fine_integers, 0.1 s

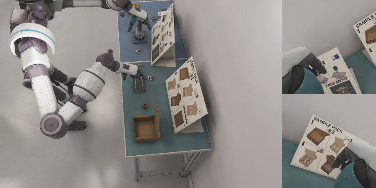R 612 -345 213, 25 1 -97, 93 -29 23, 83, tips 21 -14 152, 22 125 154, 8 55 93. L 688 -49 350, 0 0 -100, -100 0 0, 83, tips 21 14 152, 22 -126 154, 8 -55 93. Base. Camera 516 -1206 1393, 8 53 -84, 99 -15 0
61176,-34458,21313,24020,17753,3123,8347,2140,-1380,15184,2194,12540,15413,838,5473,9291,68776,-4883,34983,22200,-22205,-3,8343,2148,1377,15186,2193,-12554,15408,812,-5458,9299,0,0,0

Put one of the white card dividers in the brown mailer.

59874,-32258,20687,24031,18428,2352,8324,2125,-1353,15192,2179,12953,15255,836,5472,9280,68757,-4900,34983,22194,-22202,5,8351,2143,1351,15194,2174,-12959,15252,811,-5456,9287,-1,2,-1
